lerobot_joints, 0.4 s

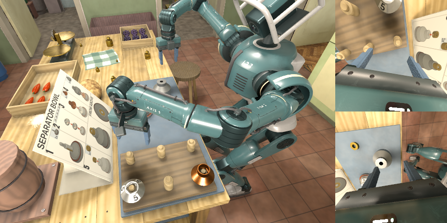R joints 135 46 -117 110 120 -88 132, 400 -201 188, 1 0 -100, -97 -25 -1, 68. L joints 107 34 -97 63 101 -99 98, 576 257 155, 0 1 -100, 93 -36 0, 96. Torso joints 246. Base. Camera 486 682 676, -6 -72 -69, -99 11 -3
{"right_j1.pos": 135.3, "right_j2.pos": 46.3, "right_j3.pos": -116.7, "right_j4.pos": 110.1, "right_j5.pos": 120.5, "right_j6.pos": -87.6, "right_j7.pos": 131.7, "right_grip.pos": 61, "left_j1.pos": 106.5, "left_j2.pos": 33.6, "left_j3.pos": -96.7, "left_j4.pos": 62.9, "left_j5.pos": 100.9, "left_j6.pos": -98.7, "left_j7.pos": 98.4, "left_grip.pos": 88, "t1.pos": 246.4, "forward.pos": 0.0, "left.pos": 0.0, "turn_left.pos": 0.0}

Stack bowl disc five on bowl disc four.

{"right_j1.pos": 135.3, "right_j2.pos": 46.3, "right_j3.pos": -116.7, "right_j4.pos": 110.1, "right_j5.pos": 120.5, "right_j6.pos": -87.7, "right_j7.pos": 131.7, "right_grip.pos": 61, "left_j1.pos": 106.1, "left_j2.pos": 39.7, "left_j3.pos": -98.6, "left_j4.pos": 52.9, "left_j5.pos": 98.6, "left_j6.pos": -99.0, "left_j7.pos": 74.1, "left_grip.pos": 88, "t1.pos": 246.0, "forward.pos": 0.0, "left.pos": 0.0, "turn_left.pos": 0.0}
